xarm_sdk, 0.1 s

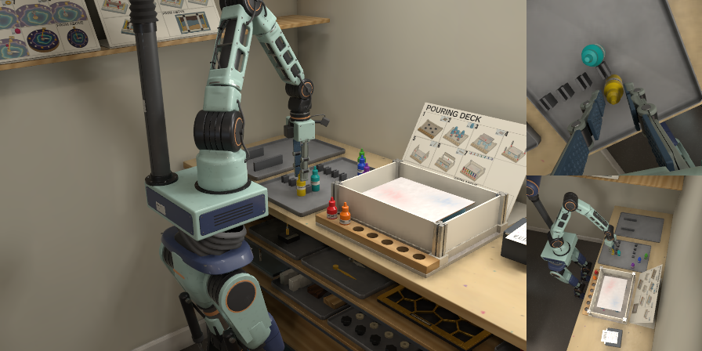R 418 143 945, 1 0 -100, -26 -97 0, 32. Base. Camera -726 -1227 1647, 55 75 -37, 80 -60 -4
arm.set_servo_cartesian([418.5, 142.8, 945.4, -179.7, -0.3, -14.9])
arm.set_gripper_position(197)
base.move(0.0, 0.0, 0.0)

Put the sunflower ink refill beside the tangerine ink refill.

arm.set_servo_cartesian([418.5, 142.8, 945.5, -179.7, -0.3, -14.9])
arm.set_gripper_position(61)
